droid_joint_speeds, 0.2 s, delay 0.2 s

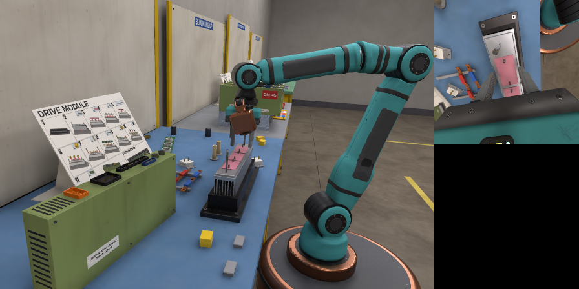R joints -18 -24 125 0 79 -68, 390 105 136, 0 0 -100, -100 7 0, 50. Camera 297 1130 433, 16 -95 -28, -98 -18 4

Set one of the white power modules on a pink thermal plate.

[0.37, -0.11, -0.23, 0.01, 0.34, -0.70, 0.49]
